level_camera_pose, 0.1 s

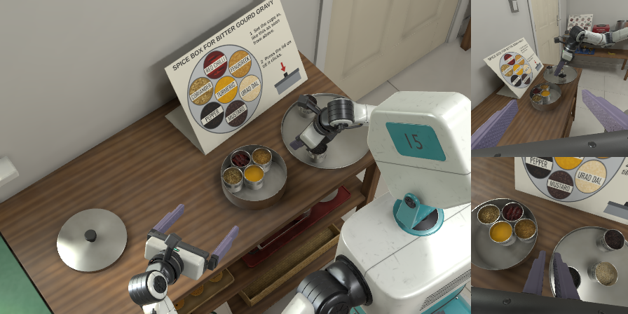R 138 1677 1123, -35 90 27, 62 0 79, 16. L -96 1463 765, 41 44 80, 90 -4 -44, 128. Base. Camera 1785, -2 84 54, 100 2 0
R535919531465590527562500579016 L476866441541544580590496456128 B500500500

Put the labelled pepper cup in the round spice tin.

R546921532467590528566500575016
